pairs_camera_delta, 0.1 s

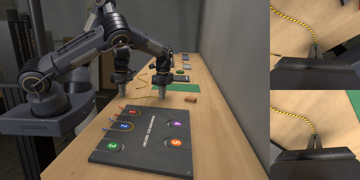R 139 35 938, 1 94 33, 77 -22 60, 5. L -67 24 977, 2 94 33, -79 21 -57, 4. Base. Camera 1215, -1 -94 -33

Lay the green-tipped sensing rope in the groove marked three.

R: position x=+0 y=-1 z=-1 rotation rx=+0.0 ry=+0.0 rz=-0.1 grip=-5 | L: position x=+0 y=+0 z=+0 grip=-4 | base forward=+0 left=+0 turn_left=+0.0
